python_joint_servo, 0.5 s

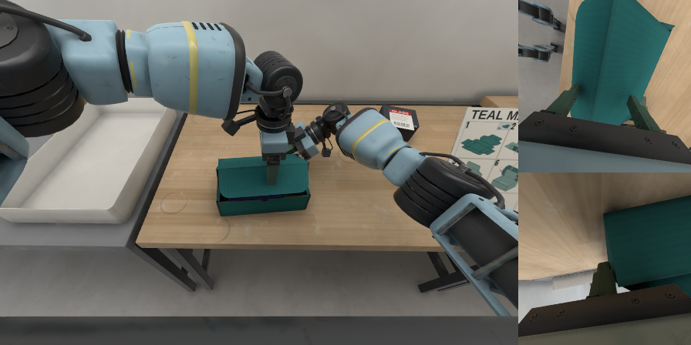R joints 95 13 -71 33 -58 77 -92, 639 -58 855, -14 80 -59, -99 -17 0, 0. L joints 132 3 -111 78 -69 75 -17, 516 -26 952, -1 1 -100, 100 7 -1, 86. Torso joints 415. Base. Head 0 50. Camera 187 0 1317, 64 0 -77, 0 -100 0
right.servo_j([1.658, 0.219, -1.238, 0.580, -1.008, 1.344, -1.605])
right.gripper.move(0.000)
left.servo_j([2.304, 0.057, -1.931, 1.364, -1.209, 1.316, -0.298])
left.gripper.move(0.086)
torso.move(0.415)
base.move(0.000, 0.000, 0.000)
head.move(-0.001, 0.873)

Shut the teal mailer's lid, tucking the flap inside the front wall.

right.servo_j([1.650, 0.232, -1.240, 0.614, -1.010, 1.335, -1.591])
right.gripper.move(0.002)
left.servo_j([2.248, 0.037, -1.955, 1.306, -1.247, 1.281, -0.324])
left.gripper.move(0.085)
